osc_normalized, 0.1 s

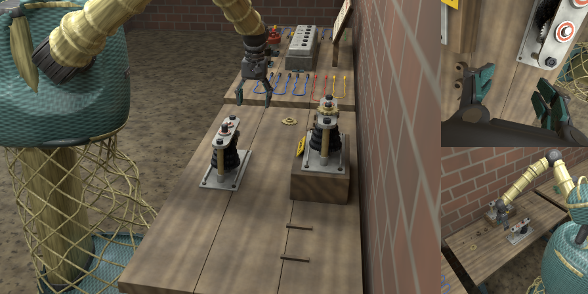R 633 -28 187, -1 0 -100, -99 14 1, 82. Base. Camera 663 -1577 784, -9 89 -44, 100 8 -3

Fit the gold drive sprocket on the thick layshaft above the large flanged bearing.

[0.071, 0.125, -0.035, 0.000, 0.000, 0.000, -0.47, 0.000, 0.000, 0.000]
